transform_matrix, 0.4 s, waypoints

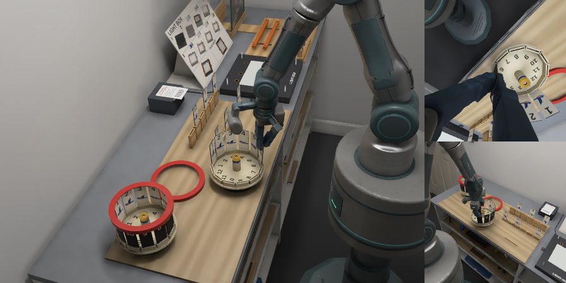R 388 -119 155, 6 -6 -100, 98 19 5, 2. Base. Camera 455 1032 1175, 6 -75 -65, -100 -2 -7
matrix: -0.188 0.980 0.061 0.388 0.979 0.192 -0.062 -0.119 -0.073 0.048 -0.996 0.155; gripper: 0.002
base: 0.000 0.000 0.000

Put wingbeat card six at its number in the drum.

matrix: -0.191 0.980 0.053 0.389 0.980 0.194 -0.054 -0.119 -0.063 0.042 -0.997 0.152; gripper: 0.000
